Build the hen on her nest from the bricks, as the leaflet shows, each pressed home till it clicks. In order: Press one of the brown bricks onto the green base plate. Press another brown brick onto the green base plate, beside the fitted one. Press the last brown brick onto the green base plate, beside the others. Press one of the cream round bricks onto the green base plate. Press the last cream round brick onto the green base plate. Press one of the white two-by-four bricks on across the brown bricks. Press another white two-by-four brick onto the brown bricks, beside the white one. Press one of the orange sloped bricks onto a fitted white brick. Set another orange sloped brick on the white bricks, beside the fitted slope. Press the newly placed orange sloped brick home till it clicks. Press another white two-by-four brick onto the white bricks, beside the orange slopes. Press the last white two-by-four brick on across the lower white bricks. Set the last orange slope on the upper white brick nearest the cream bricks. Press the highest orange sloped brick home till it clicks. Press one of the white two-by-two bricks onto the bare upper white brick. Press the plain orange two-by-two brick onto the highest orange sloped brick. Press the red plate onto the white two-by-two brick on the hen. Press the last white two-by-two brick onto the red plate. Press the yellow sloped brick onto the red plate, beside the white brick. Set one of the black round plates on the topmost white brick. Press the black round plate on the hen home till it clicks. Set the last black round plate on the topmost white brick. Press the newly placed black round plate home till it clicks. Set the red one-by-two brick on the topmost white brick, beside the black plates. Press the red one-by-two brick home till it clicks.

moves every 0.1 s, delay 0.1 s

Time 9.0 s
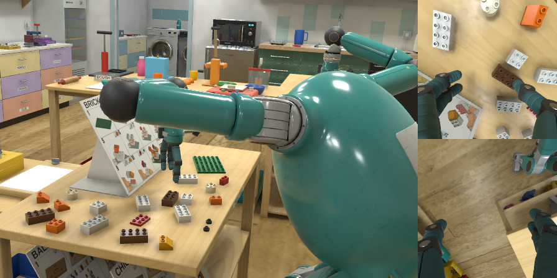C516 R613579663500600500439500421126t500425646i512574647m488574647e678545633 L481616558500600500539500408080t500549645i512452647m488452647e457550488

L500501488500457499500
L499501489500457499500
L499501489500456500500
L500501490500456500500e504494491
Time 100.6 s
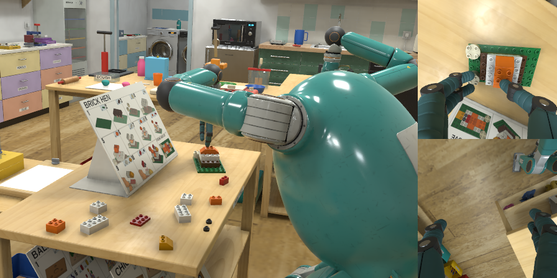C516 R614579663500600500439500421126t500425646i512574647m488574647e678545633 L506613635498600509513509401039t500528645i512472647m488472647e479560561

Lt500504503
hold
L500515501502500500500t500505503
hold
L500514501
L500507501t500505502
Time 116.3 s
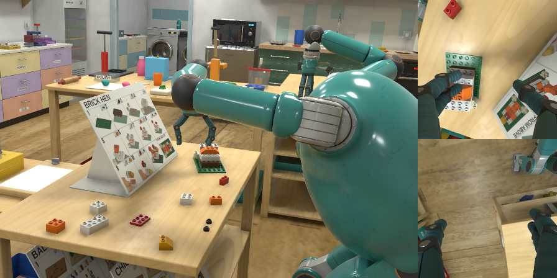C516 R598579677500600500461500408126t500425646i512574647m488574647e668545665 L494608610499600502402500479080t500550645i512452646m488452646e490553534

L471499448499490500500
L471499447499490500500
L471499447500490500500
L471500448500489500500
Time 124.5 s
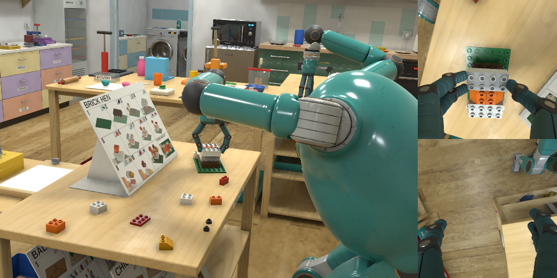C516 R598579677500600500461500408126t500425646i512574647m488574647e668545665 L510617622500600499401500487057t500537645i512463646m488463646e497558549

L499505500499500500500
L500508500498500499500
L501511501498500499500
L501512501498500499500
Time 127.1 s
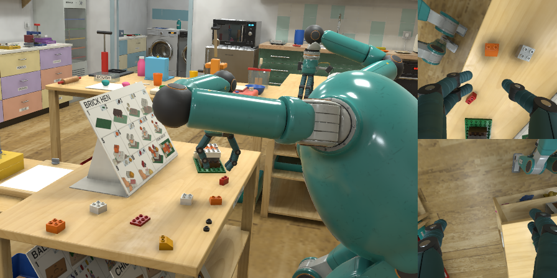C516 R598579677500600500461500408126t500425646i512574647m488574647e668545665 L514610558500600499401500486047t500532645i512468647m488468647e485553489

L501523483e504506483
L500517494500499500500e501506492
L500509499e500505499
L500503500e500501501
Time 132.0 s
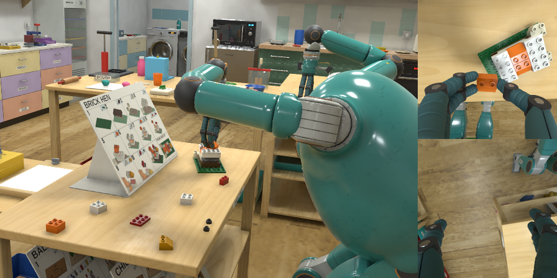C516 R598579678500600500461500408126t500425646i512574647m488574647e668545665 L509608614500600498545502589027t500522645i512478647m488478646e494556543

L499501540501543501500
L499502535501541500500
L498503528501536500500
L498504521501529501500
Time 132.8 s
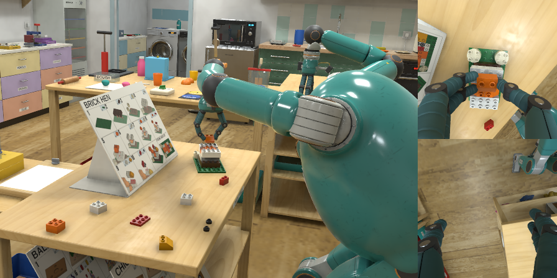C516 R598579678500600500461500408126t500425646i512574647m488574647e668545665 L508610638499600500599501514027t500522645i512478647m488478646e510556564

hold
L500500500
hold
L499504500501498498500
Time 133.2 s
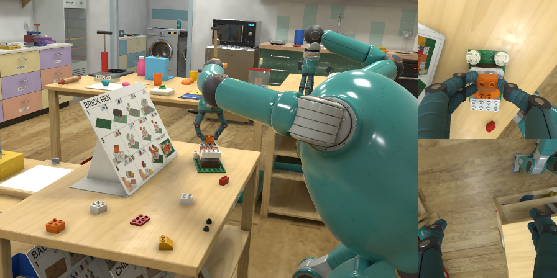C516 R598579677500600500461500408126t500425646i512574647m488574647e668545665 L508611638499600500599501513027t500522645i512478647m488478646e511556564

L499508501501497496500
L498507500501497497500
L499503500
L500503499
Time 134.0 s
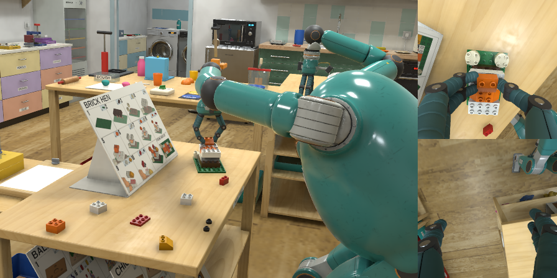C516 R598579677500600500461500408126t500425646i512574647m488574647e668545665 L507613639502600502599498517026t500522645i512478646m488478646e509558563

Lt500482494i500515495m500514496
Lt500481493
L499504499
L500506498499500500500
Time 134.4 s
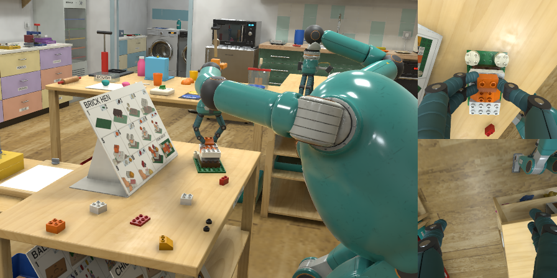C516 R598579677500600500461500408126t500425646i512574647m488574647e668545665 L507613638502600502599498514026t500522645i512479646m488479646e509558563

L500509496
L501512496
L500512496
L500512496
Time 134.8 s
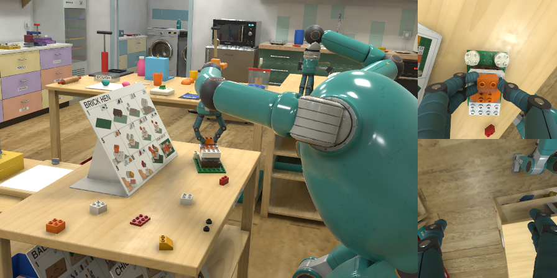C516 R598579677500600500461500408126t500425646i512574647m488574647e668545665 L508613638502600502599498514025t500522645i512479646m488479646e509558562

hold
hold
L500506499
L500502500
L500502500
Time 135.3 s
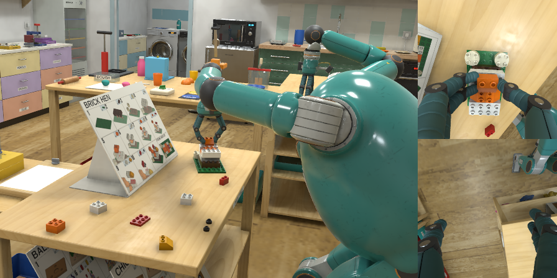C516 R598579677500600500461500408126t500425646i512574647m488574647e668545665 L508613638502600502599498514025t500522645i512479646m488479646e509558562

L499502500
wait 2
L499503499
L499505499
hold
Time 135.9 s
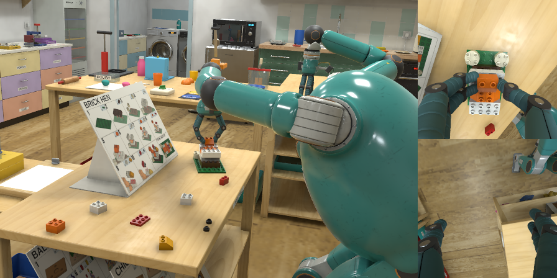C516 R598579677500600500461500408126t500425646i512574647m488574647e668545665 L508613638502600501599498514026t500522645i512479646m488479646e509558563

hold
L499503500
L500502500
L500502500501500499500
L499502500501500498500
hold
L499502500
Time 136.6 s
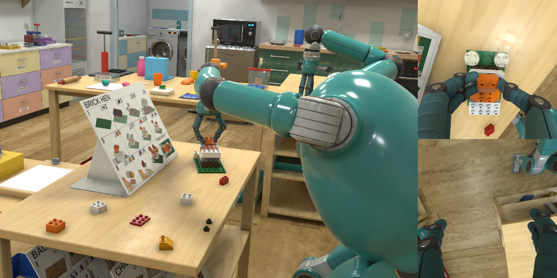C516 R598579677500600500461500408126t500425646i512574647m488574647e668545665 L507613638504600502599496514026t500522645i512479646m488479646e509558562

L499503500
L499505500
hold
hold
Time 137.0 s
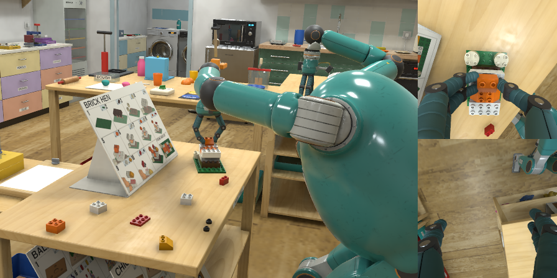C516 R598579677500600500461500408126t500425646i512574647m488574647e668545665 L507613638504600502599496514026t500522645i512479646m488479646e509558562

L499502500t500485495i500510497m500510497
L500500500t500495498i500504499m500504499
Lt500501500i500499500m500499500
L500500500t500502500i500498500m500498500
L500499500t500503500i500497500m500497500
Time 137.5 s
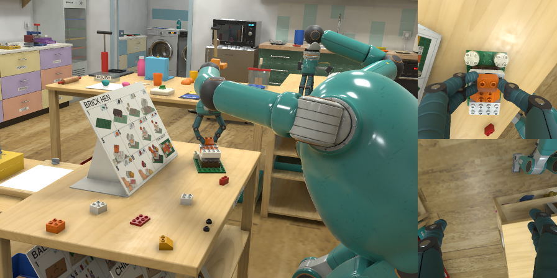C516 R598579677500600500461500408126t500425646i512574647m488574647e668545665 L507613638504600502599496514029t500524645i512478646m488478646e509558562

L500498500t500504500i500496500m500496500
L500494500t500504500i500496500m500496500
L500490500
L500488500m500498500
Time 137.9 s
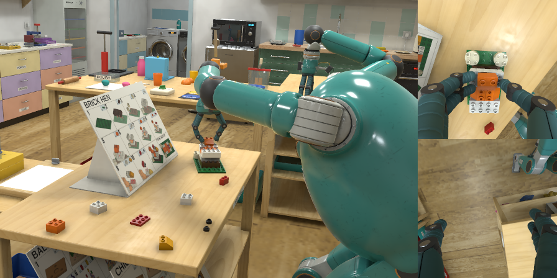C516 R598579677500600500461500408126t500425646i512574647m488574647e668545665 L507611638504600502599496514037t500528645i512473646m488473646e509557562

L499490500t500501500i500499500
L496494499500500503500
L492497498499500505500
L490499498498500506500
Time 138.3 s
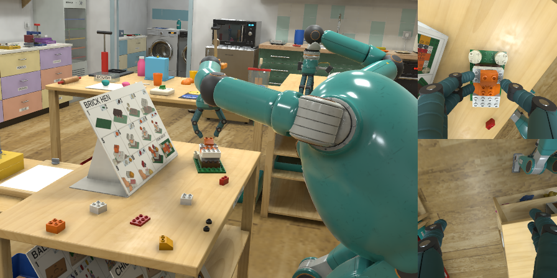C516 R598579677500600500461500408126t500425646i512574647m488574647e668545665 L506608638501600502599499514039t500529645i512472646m488472646e509555562

L490500499498500506500
L491500499498500507500
L491500498499500506500
L494503498499500504500
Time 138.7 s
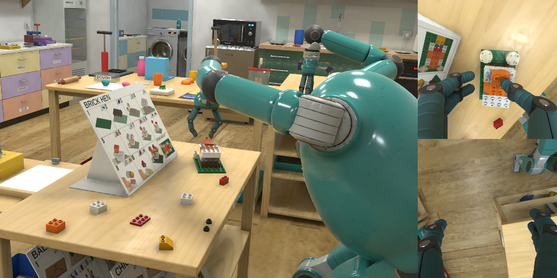C516 R598579677500600500461500408126t500425646i512574647m488574647e668545665 L502607637492600499599509514040t500529645i512472646m488472646e510553563

L498507499
L501510498
L502511497
L501510497t500502501
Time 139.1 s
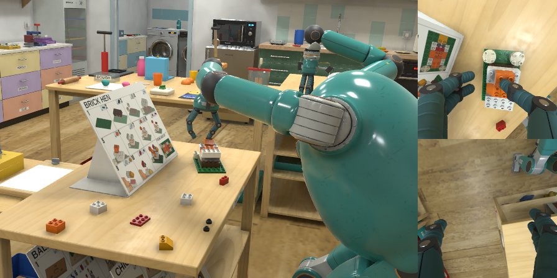C516 R598579677500600500461500408126t500425646i512574647m488574647e668545665 L501609636489599499598511514038t500527644i512472646m488472646e510554563

L500508498
Lt500506502
Lt500507503
L500506499t500508503
L499502500t500508503
L499498500t500509503
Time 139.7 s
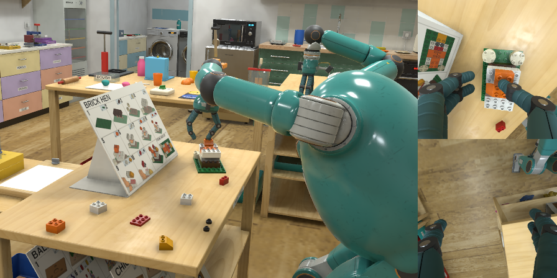C516 R598579677500600500461500408126t500425646i512574647m488574647e668545665 L501610636490599499598510515036t500526644i512472646m488472646e509554562

L500496501
L501492501t500506501
L500483499
L497475496t500502499i500495501m500496501
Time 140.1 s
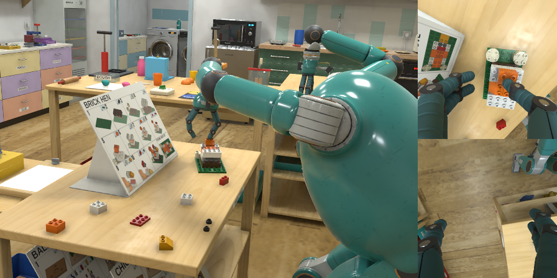C516 R598579677500600500461500408126t500425646i512574647m488574647e668545665 L501608636490599498598511514044t500534647i512472646m488472646e510553563

L488472482500499500500t500499498
L478473466500497499500m500496500
L471479454500495499500
L468487450500493499500t500499500
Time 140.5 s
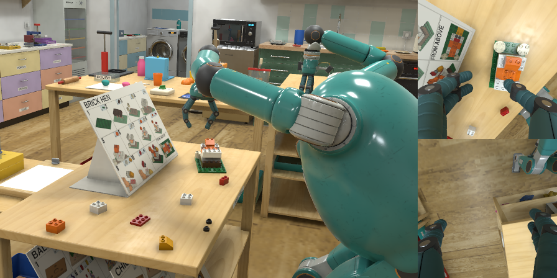C516 R598579678500600500461500408126t500425646i512574647m488574647e668545665 L496597629489599498598511516048t500534646i512468647m488469647e504547555

L468494449500491498500
L467496448500489498500
L467498449500489498500
L466499449500489498500
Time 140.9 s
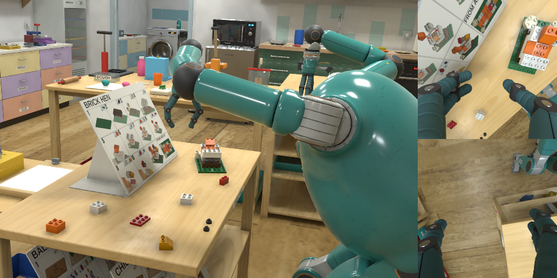C516 R598579677500600500461500408126t500425646i512574647m488574647e668545665 L482593606491600498595509529048t500533645i512468647m488468646e491546534

L467500449500488498500
L467500448500488499500
L467501449500489499500
L468502449500489498500
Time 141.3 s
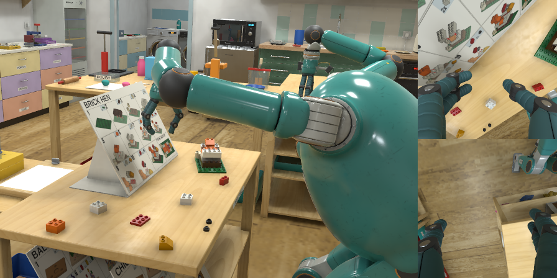C516 R598579677500600500461500408126t500425646i512574647m488574647e668545665 L468592583494600498589506545048t500533645i512468647m488468646e485547512

L468504449500489498500
L467505448501488499500
L466507448501488499500
L467509448500489499500
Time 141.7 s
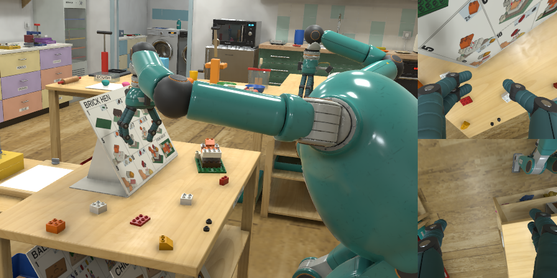C516 R598579678500600500461500408126t500425646i512574647m488574647e668545665 L455594561497600498580504560048t500533645i512468647m488468646e485549494

L468513450500489499500
L469518452501489499500
L472527457501489500500
L477536464501489500500
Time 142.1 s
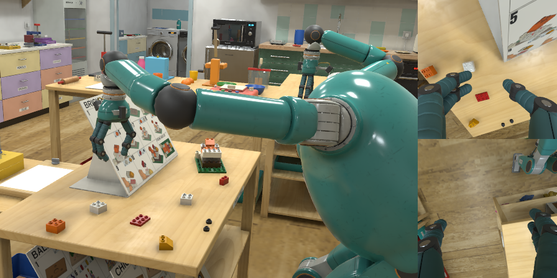C516 R598579677500600500461500408126t500425646i512574647m488574647e668545665 L441599539499600499569501572048t500533645i512468647m488468646e487552481

L485539477500490500500
L492537488500492500500e500511496
L497528496500495500500
L499518499501497500500
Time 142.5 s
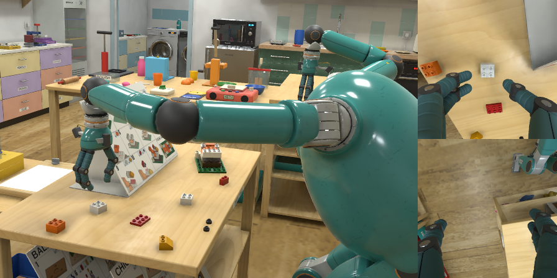C516 R598579677500600500461500408126t500425646i512574647m488574647e668545665 L434615528500600499558501582048t500533645i512468647m488468646e488557476

L500509500
L500502500
hold
hold
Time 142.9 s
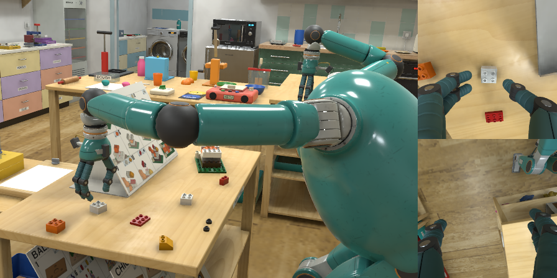C516 R598579677500600500461500408126t500425646i512574647m488574647e668545665 L434620528500600500556500583048t500533645i512468647m488468646e488559476

L501507501500499500500
L502514502499498500500i500501500
L502517501499498500500t500496499i500504499m500503500
L501517501t500497500i500504500
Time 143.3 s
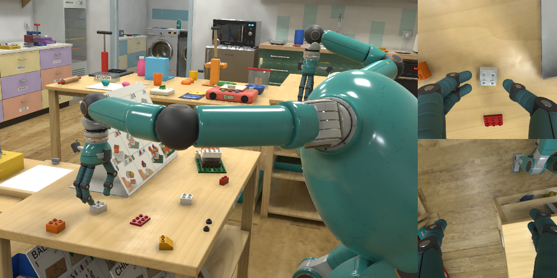C516 R598579677500600500461500408126t500425646i512574647m488574647e668545665 L435624528500600499554500584048t500533645i512468647m488468646e488560476

L500513500t500495500i500505500m500505500
L500509500t500499500i500501500m500501500
Lt500492499i500506499m500506499
Lt500498500i500501500m500502500
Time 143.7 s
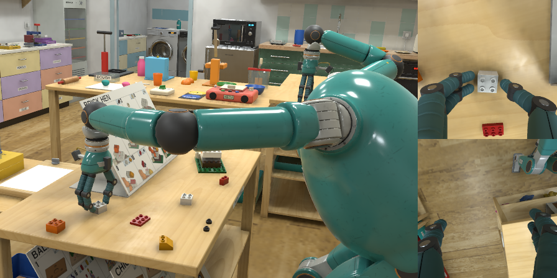C516 R598579677500600500461500408126t500425646i512574647m488574647e668545665 L435629528500600500554500584040t500529645i512472647m488471646e488563476

Lt500496499i500504499m500503499
Lt500498501i500503501m500502501
L500500500t500497501i500504501m500504501
Lt500497501i500504501
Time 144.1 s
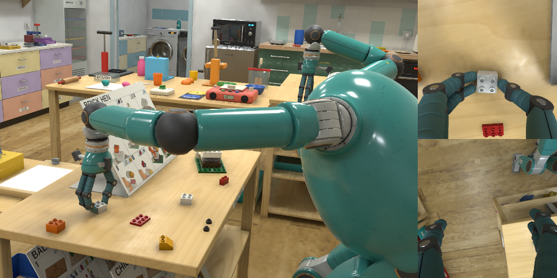C516 R598579677500600500461500408126t500425646i512574647m488574647e668545665 L435629528500600500554500584031t500524645i512476647m488475646e488563476

Lt500500501i500501500m500505500
Lt500500499m500506499
Lt500492497i500508497m500506498
Lt500482493i500514495m500511496
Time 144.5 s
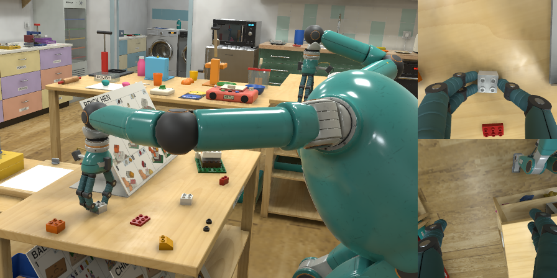C516 R598579677500600500461500408126t500425646i512574647m488574647e668545665 L435629528500600500554500584029t500524646i512477647m488478647e488563476

Lt500474489i500519493m500516494
Lm500517494
Li500519493
hold
Lt500477491
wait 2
L500487500
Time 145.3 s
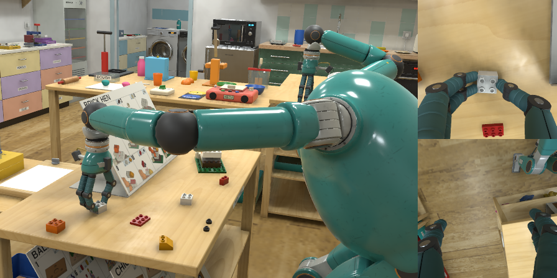C516 R598579677500600500461500408126t500425646i512574647m488574647e668545665 L435629528500600500554500584025t500521645i512479646m488479646e488563476

L501473502
L506458508501502500500
L513451515500505500500
L522454526500508500500
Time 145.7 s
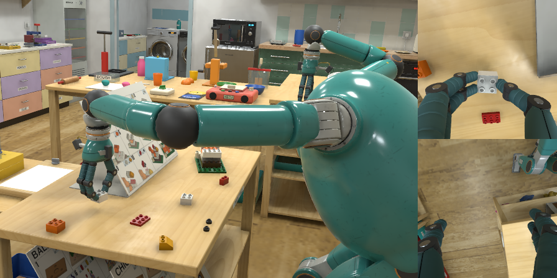C516 R598579677500600500461500408126t500425646i512574647m488574647e668545665 L436619530500600500555500584025t500521645i512479646m488479646e488559476

L531463537500510500500
L537475544499511499500
L539484547499512499500e494491525
L539489549500513500500
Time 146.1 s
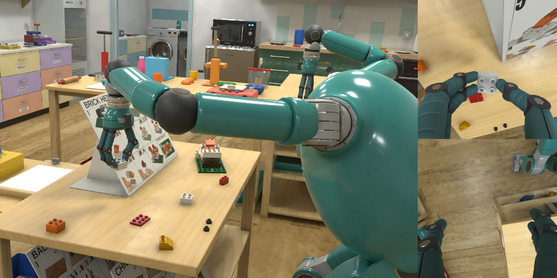C516 R598579677500600500461500408126t500425646i512574647m488574647e668545665 L448602544499600500566501575025t500521645i512479646m488479646e487553481

L539492548500513500500
L540494548500512500500
L541497550500512500500
L541498550500513500500
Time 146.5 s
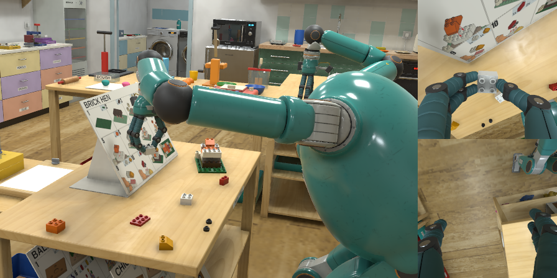C516 R598579677500600500461500408126t500425646i512574647m488574647e668545665 L465598566499600499579501561025t500521645i512479646m488479646e484551495

L541499549500513499500
L540500548500513500500
L540501549501513500500
L540503550501513500500e512496549
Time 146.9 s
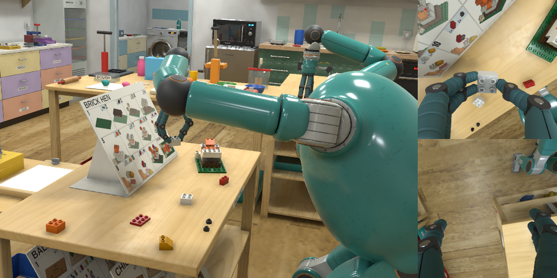C516 R598579677500600500461500408126t500425646i512574647m488574647e668545665 L482598587499600499589502545025t500521645i512479646m488479646e485551514

L540505549500512500500e515499548
L540507548500512500500e519501549
L538512544500512500500
L531514538501511500500
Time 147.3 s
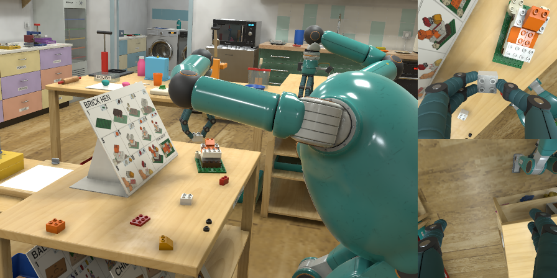C516 R598579677500600500461500408126t500425646i512574647m488574647e668545665 L499600608499600499596501528025t500521645i512479646m488479646e491551536

L522523526501509500500
L512521515501506500500
L505516506501504500500
L501509501
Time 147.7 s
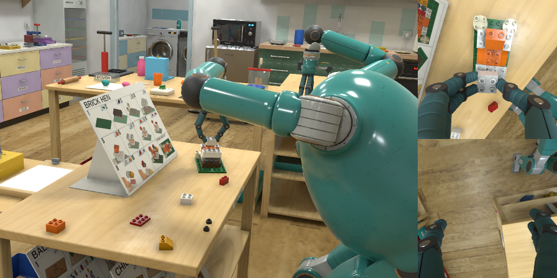C516 R598579678500600500461500408126t500425646i512574647m488574647e668545665 L509608621499600500599501514025t500521645i512479646m488479646e497555548

L500503500
hold
hold
L502500500500502501500
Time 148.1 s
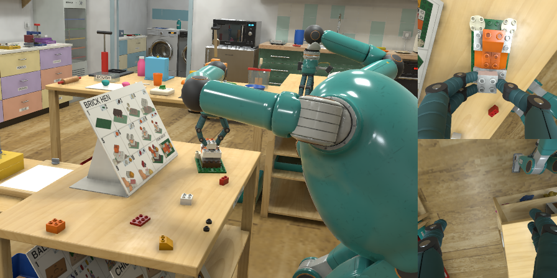C516 R598579677500600500461500408126t500425646i512574647m488574647e668545665 L509610622499600500599501512025t500521645i512479646m488479646e497556548

L503500500499504501500
L503504500
L501507500500501500500
L501506500
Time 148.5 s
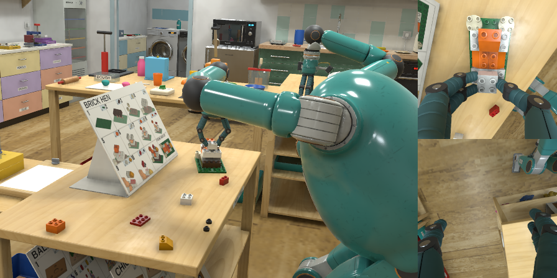C516 R598579678500600500461500408126t500425646i512574647m488574647e668545665 L510611622498600500600502509025t500521645i512479646m488479646e497556548

L500502501
L500501501
L499501500
L499503500
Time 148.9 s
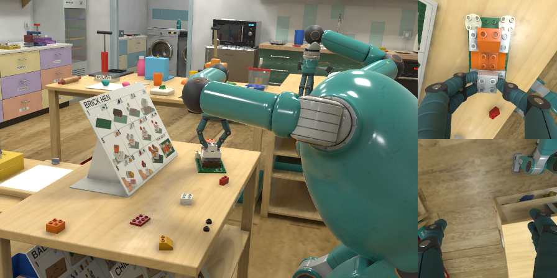C516 R598579677500600500461500408126t500425646i512574647m488574647e668545665 L510612622498600500600502509025t500521645i512479646m488479646e497557549

L500505500
L501508500499500500500
L501511500
L501509500
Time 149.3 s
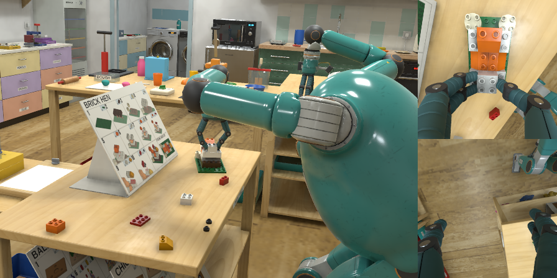C516 R598579677500600500461500408126t500425646i512574647m488574647e668545665 L510613622498600500600503509025t500521645i512479646m488479646e497557549

hold
Lt500478491m500519493
hold
Lt500483494i500515496m500514496
L500504500t500494498i500505499m500505499
L500501500t500501500i500499500m500499500
L500500500t500502500i500498500m500498500
Lt500503500i500497500m500497500
L500500500t500504500i500496500m500496500
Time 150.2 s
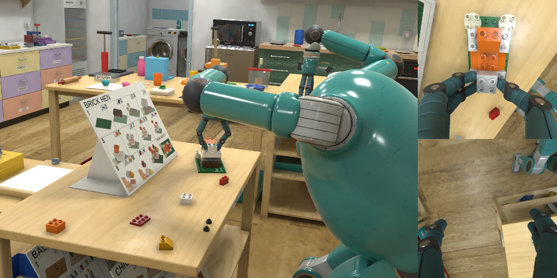C516 R598579677500600500461500408126t500425646i512574647m488574647e668545665 L511613622498600499600502509030t500523645i512476647m488476647e498557549

L500497500t500505500i500496500m500496500
L498487498
L494478493t500505501i500497500m500497500
L482479477500499500500t500505501i500496500m500495500
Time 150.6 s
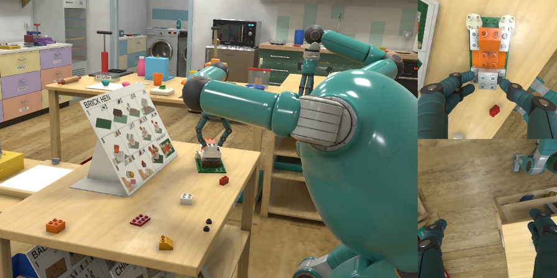C516 R598579678500600500461500408126t500425646i512574647m488574647e668545665 L510610621498600499600502509039t500528645i512472647m488472647e497556549

L469485461500497500500m500496500
L462491453500494500500t500503500
L462494452500492500500
L461496451500489500500i500499500
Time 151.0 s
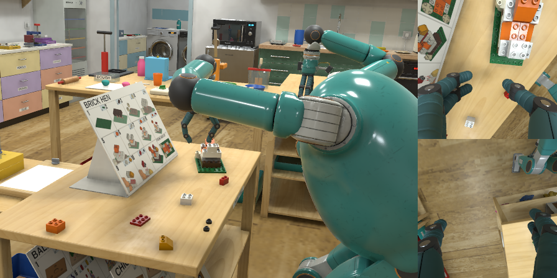C516 R598579677500600500461500408126t500425646i512574647m488574647e668545665 L497604604497600500599503515047t500533646i512468647m488468647e490553534

L461498451499487499500
L461499451499486499500
L461499451500486500500
L461499451500486500500
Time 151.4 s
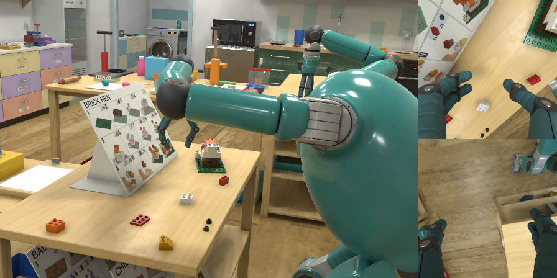C516 R598579677500600500461500408126t500425646i512574647m488574647e668545665 L480603583498600499594502534048t500534646i512468647m488468647e484553512

L461499451500486499500
L461500451500486499500
L461501451500486500500e505495462
L461501451499486500500
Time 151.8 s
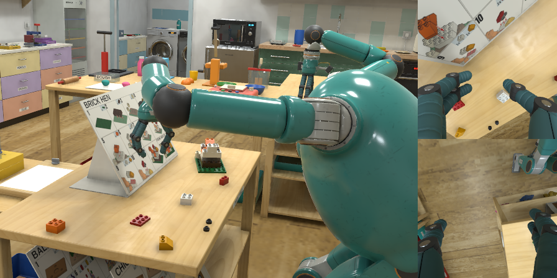C516 R598579677500600500461500408126t500425646i512574647m488574647e668545665 L464603561499600500585501553048t500534646i512468647m488468647e485553492

L461501451500486500500
L462502452500486500500
L461502451500486500500
L461503451500486500500
